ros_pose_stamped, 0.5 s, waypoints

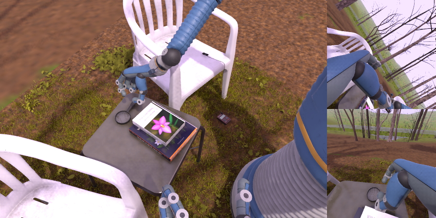R 737 -563 572, 35 29 -89, 61 -79 -1, 25, tips 29 39 176, 30 111 178, 11 70 119, -19 65 106. L 614 67 907, -13 -99 6, -99 12 -3, 154, tips 26 17 196, 37 -167 199, 7 -168 200, -22 -169 194. Camera 761 246 1483, -15 -61 -78, -97 24 0
right_pose: {position: {x: 0.7368, y: -0.5629, z: 0.5717}, orientation: {x: -0.921, y: -0.310, z: -0.219, w: 0.081}}
right_gripper: {position: 0.0250}
right_thumb: {thumb_x: 0.0291, thumb_y: 0.0395, thumb_z: 0.1757}
right_index: {index_x: 0.0305, index_y: 0.1109, index_z: 0.1782}
right_middle: {middle_x: 0.0111, middle_y: 0.0699, middle_z: 0.1191}
right_ring: {ring_x: -0.0187, ring_y: 0.0649, ring_z: 0.1063}
left_pose: {position: {x: 0.6138, y: 0.0670, z: 0.9070}, orientation: {x: 0.444, y: -0.521, z: 0.491, w: 0.539}}
left_gripper: {position: 0.1536}
left_thumb: {thumb_x: 0.0264, thumb_y: 0.0173, thumb_z: 0.1964}
left_index: {index_x: 0.0371, index_y: -0.1670, index_z: 0.1985}
left_middle: {middle_x: 0.0070, middle_y: -0.1676, middle_z: 0.1996}
left_ring: {ring_x: -0.0221, ring_y: -0.1686, ring_z: 0.1937}

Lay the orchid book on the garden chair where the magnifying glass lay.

right_pose: {position: {x: 0.7070, y: -0.4853, z: 0.6242}, orientation: {x: -0.917, y: -0.139, z: -0.334, w: 0.169}}
right_gripper: {position: 0.0254}
right_thumb: {thumb_x: 0.0291, thumb_y: 0.0395, thumb_z: 0.1756}
right_index: {index_x: 0.0297, index_y: 0.1113, index_z: 0.1784}
right_middle: {middle_x: 0.0111, middle_y: 0.0697, middle_z: 0.1186}
right_ring: {ring_x: -0.0187, ring_y: 0.0650, ring_z: 0.1065}
left_pose: {position: {x: 0.6141, y: 0.0668, z: 0.9067}, orientation: {x: 0.444, y: -0.521, z: 0.491, w: 0.539}}
